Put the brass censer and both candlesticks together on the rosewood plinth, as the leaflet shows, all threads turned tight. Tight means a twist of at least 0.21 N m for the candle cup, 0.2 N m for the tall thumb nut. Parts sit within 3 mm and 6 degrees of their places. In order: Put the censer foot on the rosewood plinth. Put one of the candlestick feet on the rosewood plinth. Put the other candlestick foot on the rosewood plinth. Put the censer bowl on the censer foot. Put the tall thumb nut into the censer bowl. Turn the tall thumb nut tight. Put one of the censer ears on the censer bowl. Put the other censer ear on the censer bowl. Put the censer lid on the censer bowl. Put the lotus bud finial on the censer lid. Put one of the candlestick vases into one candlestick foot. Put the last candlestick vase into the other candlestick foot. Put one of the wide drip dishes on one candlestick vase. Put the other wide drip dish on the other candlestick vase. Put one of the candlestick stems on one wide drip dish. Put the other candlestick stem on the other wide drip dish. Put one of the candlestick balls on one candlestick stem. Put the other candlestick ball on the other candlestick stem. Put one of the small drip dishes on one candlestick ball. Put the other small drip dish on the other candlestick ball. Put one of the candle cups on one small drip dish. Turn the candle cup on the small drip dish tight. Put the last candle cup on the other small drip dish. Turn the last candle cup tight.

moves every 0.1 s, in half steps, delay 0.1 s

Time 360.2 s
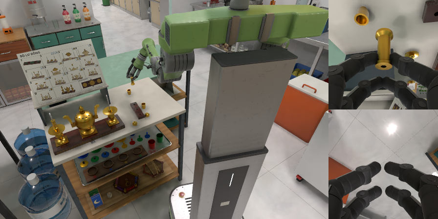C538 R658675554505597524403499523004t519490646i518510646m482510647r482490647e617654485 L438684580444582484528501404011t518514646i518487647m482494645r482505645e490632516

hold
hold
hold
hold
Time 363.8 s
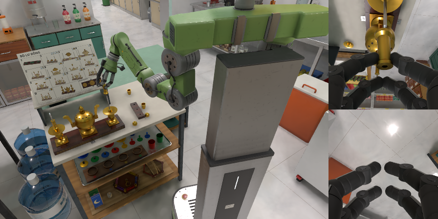C538 R659675553506597524403500523004t519490646i518510646m482510647r482490647e621654483 L411652503454582467559500419011t519514647i518488646m482494645r482505645e486636474

hold
hold
hold
hold
hold
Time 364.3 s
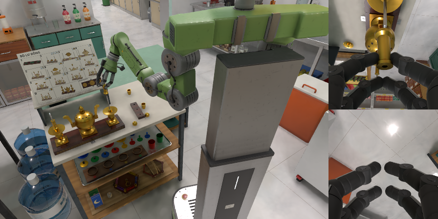C538 R659675553506597524403500523004t519490646i518510646m482510647r482490647e621654483 L411652503454582467559500419011t519514647i518488646m482494645r482505645e486635474

L503498497
hold
hold
hold
L500502500496500498500
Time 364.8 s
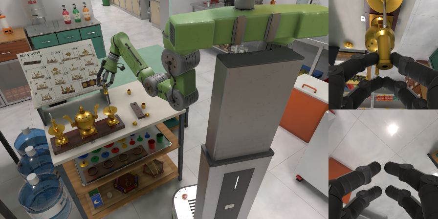C538 R659675553506597524403500523004t519490646i518510646m482510647r482490647e621654483 L411652503454582467559500419011t519514647i518488646m482494645r482505645e486635473

L501506501492500497500
L501510501
L500508500
L500508497
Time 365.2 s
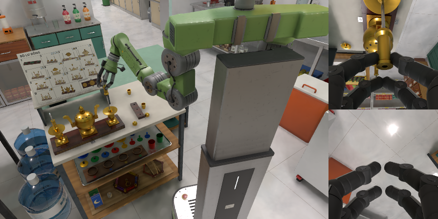C538 R659675553506597524403500523004t519490646i518510646m482510647r482490647e621654483 L411654504455582464559496419011t519514647i518488646m482494645r482505645e486635475

L502508496
L502508496
L501506499
hold
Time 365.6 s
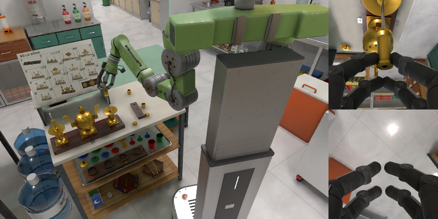C538 R660675553506597524403500523004t519490646i518510646m482510647r482490647e621654483 L411656504455582464559496419011t519514647i518488646m482494645r482505645e486636474

hold
hold
hold
L500510497
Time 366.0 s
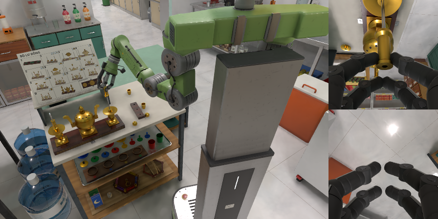C538 R659675553506597524403500523004t519490646i518510646m482510647r482490647e621654483 L411656504455582464559496419011t519514647i518488646m482494645r482505645e486636474

L500524497
L501540499
L501550499
L501556499
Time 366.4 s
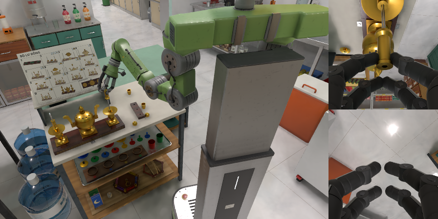C538 R660675553505597524403500523004t519490646i518510646m482510647r482490647e621654483 L411662504455582464559496419011t519514647i518488646m482494645r482505645e486639474

L500556497
L501556499
L501552499
L501542499
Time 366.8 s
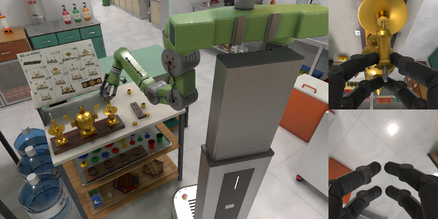C538 R659675553506597524403500523004t519490646i518510646m482510647r482490647e621654483 L411674504455582463559496419011t519514647i518488646m482494645r482505645e488646472

L501530499
L501518499
L500510497
hold
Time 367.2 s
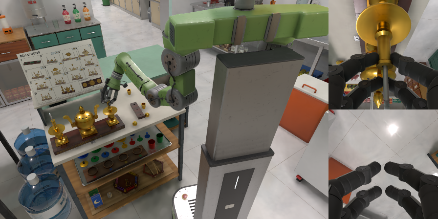C538 R659675553506597524403500523004t519490646i518510646m482510647r482490647e621654483 L411680504455582464559496419011t519514647i518488646m482494645r482505645e488650472

L501500499
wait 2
Lt500491496i500512495m500510495r500490495
Lt500497499i500504499m500504499r500496499
Lt500501500i500499500m500499500r500501500
Lt500501500i500499500m500499500r500501500
Lt500502500i500498500m500498500r500502500
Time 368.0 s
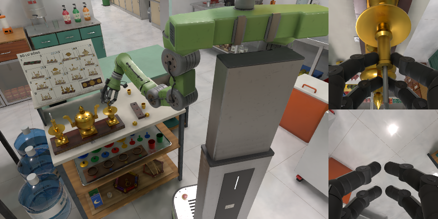C538 R660675553505597524403500523004t519490646i518510646m482510647r482490647e621654483 L411680504455582464559496419013t518516647i518487646m482493646r482506646e489650471

L500500497t500502500i500498500m500498500r500502500
Lt500505500i500495500m500493500r500507500
Lt500508499i500490500m500486500r500515500
Lt500506499i500493500m500487500
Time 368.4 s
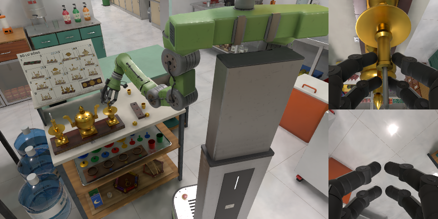C538 R660675553506597524403500523004t519490646i518510646m482510647r482490647e621654483 L411681504455582464559496419019t518519647i518484646m482490646r482509646e489650471

Lt500502500m500490501
Li500498500r500505500
hold
L503496500t500503500i500497500m500496500r500504500
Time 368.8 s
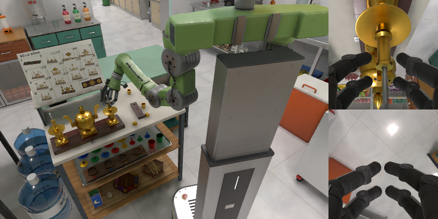C538 R660675553505597524403500523004t519490646i518510646m482510647r482490647e621654483 L411680504455582464559496419031t518524647i518477646m482477647r482523646e489650471

L518488511t500506500i500494500m500494500r500506500
L537480521501498499500
L560484519503496495500
L576498513506492492500
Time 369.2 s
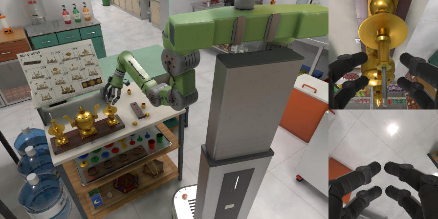C538 R659675553506597524403500523004t519490646i518510646m482510647r482490647e621654483 L416678507456582464559496419042t518529647i518471646m482471647r482529646e490649472

L581526503508488491500m500499500
L578552495512486489500
L576568492512486489500
L574570493512488489500
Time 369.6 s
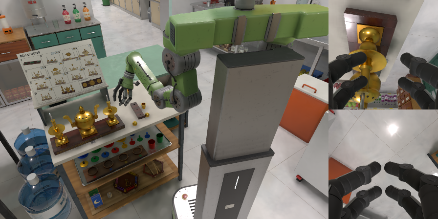C538 R660675553505597524403500523004t519490646i518510646m482510647r482490647e621654483 L432685508464587467565498424043t518530647i518470646m482470647r482529646e496651469

Re500502500 L574570493512488489500e530524465
L568568493512488489500
L547566490509490492500
L523562487506494495500
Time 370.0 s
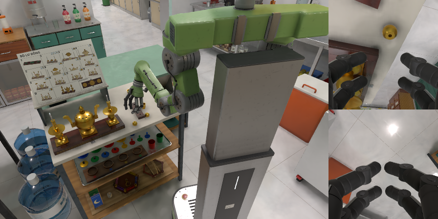C538 R660675553506597524403500523004t519490646i518510646m482510647r482490647e621654483 L447699508472592471571500430043t518530647i518470646m482470647r482529646e502657461

L501552486
L492540488503500497500
L493520493
L499506496
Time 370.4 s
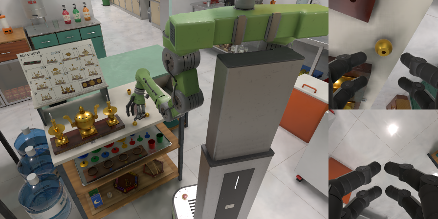C538 R660675553505597524403500523004t519490646i518510646m482510647r482490647e621654483 L448710505475593473572499431043t518530647i518470646m482470647r482529646e504662458

hold
hold
L495512494
L489526488
L490534485499498501500
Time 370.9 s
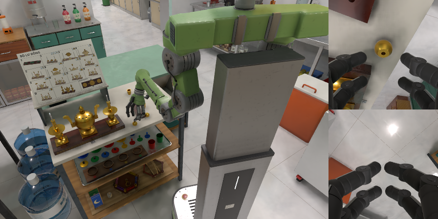C538 R660675553505597524403500523004t519490646i518510646m482510647r482490647e621654483 L448711505475593473572500431043t518530647i518470646m482470647r482529646e504663458

L491532490
L492528491501500501500
L494522490
L496516493
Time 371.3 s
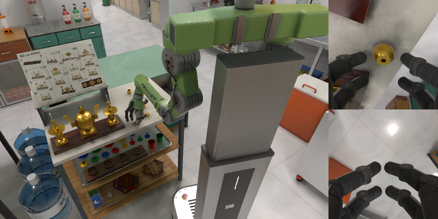C538 R660675553505597524403500523004t519490646i518510646m482510647r482490647e621654483 L446717503474593472573500431043t518530647i518470646m482470647r482529646e505665456

L496512496
L497506497
hold
hold
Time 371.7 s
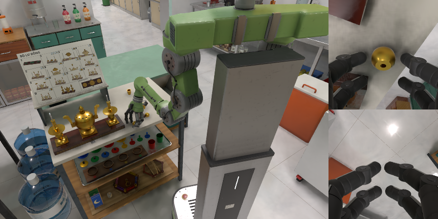C538 R660675553505597524403500523004t519490646i518510646m482510647r482490647e621654483 L445720502474593473573500431043t518530647i518470646m482470647r482529646e505666456

Lt500497500i500502500m500503500r500498500
Lt500491500i500508500m500509500r500492500
Lt500488500i500512500m500512500r500489500
Lt500489500i500512500m500512500r500489500
Lt500499500i500505500m500505500r500496500
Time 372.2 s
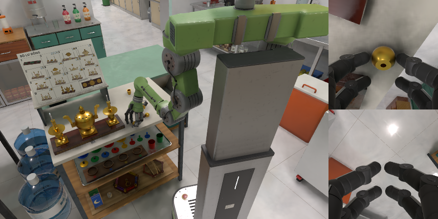C538 R660675553505597524403500523004t519490646i518510646m482510647r482490647e621654483 L445720502474593473573500431029t518522647i518477647m482477647r482523646e505666456

Li500499499m500504500r500496500
Lt500494498i500506498m500503499r500498499
Lt500488496i500512496m500510496r500491497
Lt500485495i500519494m500515494r500486495
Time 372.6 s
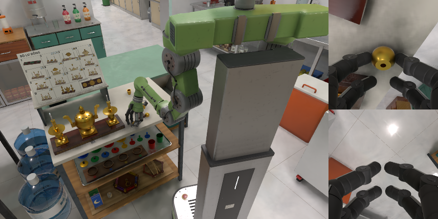C538 R660675553505597524403500523004t519490646i518510646m482510647r482490647e621654483 L445720502474593473573500431027t518521647i518478647m482484647r482517646e505666456

Lt500486495i500520493m500513494r500487495
Lm500508497r500492497
hold
Lm500504498
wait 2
L497472497
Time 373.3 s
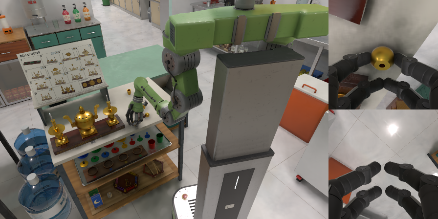C538 R660675553505597524403500523004t519490646i518510646m482510647r482490647e621654483 L445720502474593473573500431024t518518647i518478647m482495642r482507643e505666456

L493444493
L477422480
L460416464
L443412454
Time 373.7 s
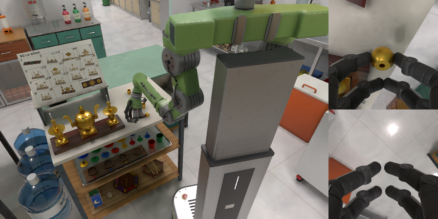C538 R660675553505597524403500523004t519490646i518510646m482510647r482490647e621654483 L442709499474593473573501431024t518518647i518478647m482495642r482507643e504662456

L436416450
L431420449
L425424449
L421430450499500501500
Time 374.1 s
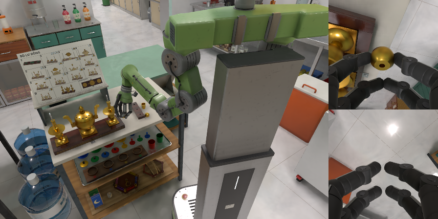C538 R660675553505597524403500523004t519490646i518510646m482510647r482490647e621654483 L431694491474593473573501431024t518518647i518478647m482495642r482507643e500658456

L418434453
L412440455
L406446458499500501500
L403450460
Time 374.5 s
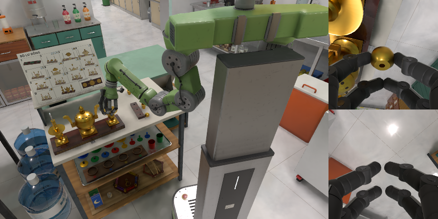C538 R660675553505597524403500523004t519490646i518510646m482510647r482490647e621654483 L414680481474593473573500431024t518518647i518478647m482495642r482507643e490652459

L402452462
L402454462500500503500
L402454462
L400454466
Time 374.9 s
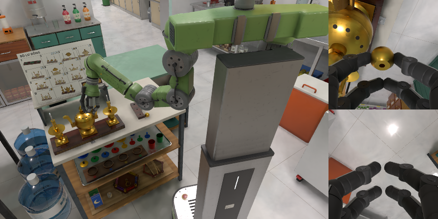C538 R659675553505597524403500523004t519490646i518510646m482510647r482490647e621654483 L394671472474593472573500431024t518518647i518478647m482495642r482507643e474644461

L398454470
L398454476500502503500
L398454481
L396456488
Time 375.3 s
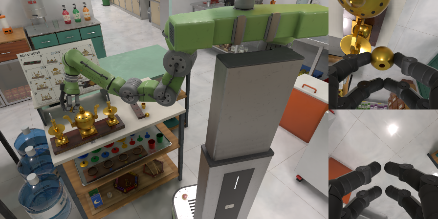C538 R659675553505597524403500523004t519490646i518510646m482510647r482490647e621654483 L373662465474592472573500431024t518518647i518478647m482495642r482507643e457634462

L398460494
L412478498
L429498499
L460524501501500504500
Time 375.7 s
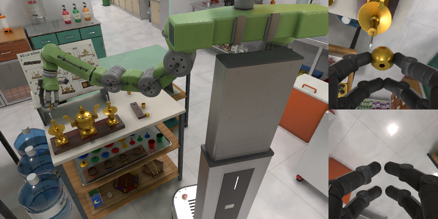C538 R659675553506597524403500523004t519490646i518510646m482510647r482490647e621654483 L352655462474592472573499431024t518518647i518478647m482495642r482507643e440619463

L487534503
L503526503
hold
L504498502
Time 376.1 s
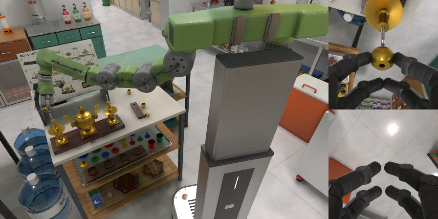C538 R659675553506597524403500523004t519490646i518510646m482510647r482490647e621654483 L346660462473592472573500431024t518518647i518478647m482495642r482507643e437617463

hold
hold
L504502499
L507508499503500500500
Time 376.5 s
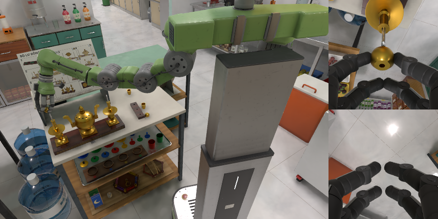C538 R659675553506597524403500523004t519490646i518510646m482510647r482490647e621654483 L346660463472592472573501431024t518518647i518478647m482495642r482507643e437618463

L506510500
L504506499
L504506499
L504506499
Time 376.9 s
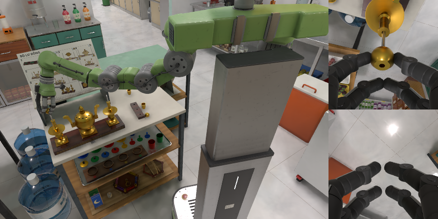C538 R659675553506597524403500523004t519490646i518510646m482510647r482490647e621654483 L347663463472592473573502431024t518518647i518478647m482495642r482507643e438619462

L501506499
L501506499
hold
hold
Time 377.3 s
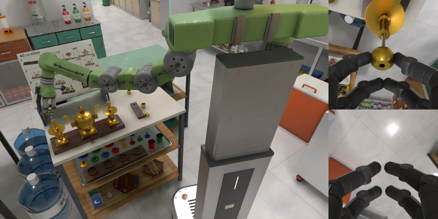C538 R659675553506597524403500523004t519490646i518510646m482510647r482490647e621654483 L347665463472592473573502431024t518518647i518478647m482495642r482507643e438620462

hold
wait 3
L504496499
hold
hold
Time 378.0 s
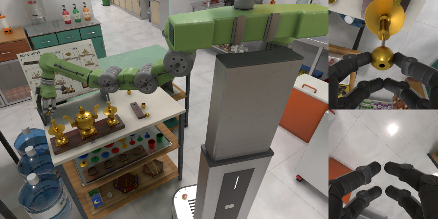C538 R659675553506597524403500523004t519490646i518510646m482510647r482490647e621654483 L347665463472592473573502431024t518518647i518478647m482495642r482507643e438621462

hold
L504508499
L504520499
L504530499
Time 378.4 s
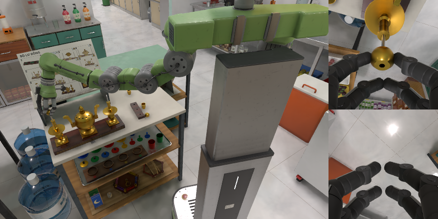C538 R659675553506597524403500523004t519490646i518510646m482510647r482490647e621654483 L347665463472592473573502431024t518518647i518478647m482495642r482507643e439621462

L501532499
L503528497
L504522499
L504516499
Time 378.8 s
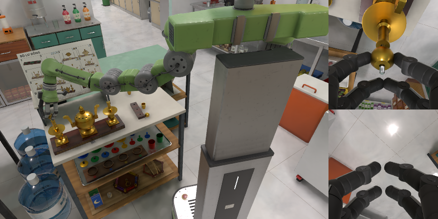C538 R659675553506597524403500523004t519490646i518510646m482510647r482490647e621654483 L347672463473592473573501431024t518518647i518478647m482495642r482507643e439624462

L504510499
hold
L501498499
hold
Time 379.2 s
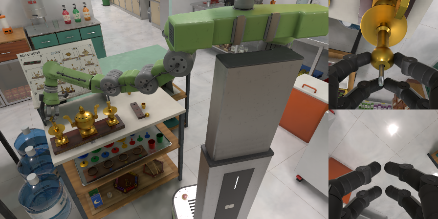C538 R659675553506597524403500523004t519490646i518510646m482510647r482490647e621654483 L347675463472592473573502431024t518518647i518478647m482495642r482507643e439625462

hold
L504498499t500490497i500515496m500503499r500497499
Lt500497499i500505499m500501500r500499500
Lt500501500i500499500m500499500r500501500
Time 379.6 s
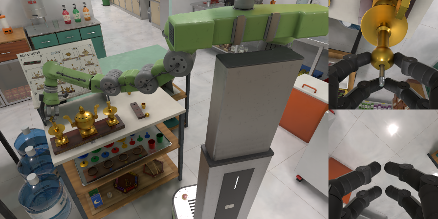C538 R659675553506597524403500523004t519490646i518510646m482510647r482490647e621654483 L347675463472592473573502431024t518518647i518478647m482495642r482507643e439625462

Lt500501500i500499500m500499500r500501500
Lt500502500i500498500m500498500r500502500
Lt500502500i500498500m500497500r500502500
Lt500505500i500495500m500491501r500508501
